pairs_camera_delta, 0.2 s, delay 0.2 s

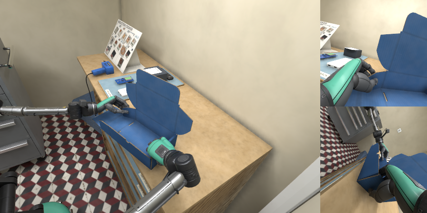R -8 189 632, 4 41 91, -73 -61 31, 19, tips 14 32 123, 20 66 125, 4 66 125, -13 65 122, -28 65 110. L -158 20 801, 85 48 20, -37 83 -42, 0, tips 15 -42 122, 20 -56 124, 2 -49 124, -13 -50 122, -28 -53 109. Base. Camera 1366, 7 -79 -61

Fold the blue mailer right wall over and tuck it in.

R: position x=-40 y=+15 z=-20 rotation rx=-2.5 ry=+0.7 rz=+7.6 grip=-15 thumb thumb_x=+4 thumb_y=+24 thumb_z=-9 index index_x=+0 index_y=-16 index_z=-5 middle middle_x=+1 middle_y=-6 middle_z=-2 ring ring_x=+0 ring_y=-3 ring_z=-1 little little_x=+0 little_y=+1 little_z=+0 | L: position x=-1 y=+5 z=-7 rotation rx=+0.1 ry=+0.0 rz=+0.0 thumb thumb_x=-4 thumb_y=-27 thumb_z=-15 index index_x=+0 index_y=+23 index_z=-12 middle middle_x=+3 middle_y=+10 middle_z=-6 little little_x=+0 little_y=+0 little_z=+0 | base forward=+0 left=+0 turn_left=+0.0
